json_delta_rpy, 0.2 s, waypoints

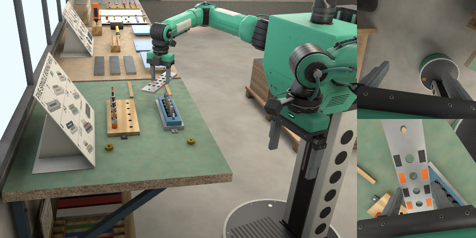R 457 -445 116, -1 0 -100, -68 73 0, 58. L 509 429 258, 0 0 -100, 0 -100 0, 110. Base. Camera 1015 911 675, -39 -80 -46, -91 42 4

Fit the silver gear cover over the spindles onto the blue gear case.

{"right": {"position": {"x": 4.1, "y": 35.9, "z": 7.1}, "rotation": {"roll": 0.0, "pitch": 0.1, "yaw": 9.5}, "grip": 0.43}, "left": {"position": {"x": -0.3, "y": 0.1, "z": -0.4}}}
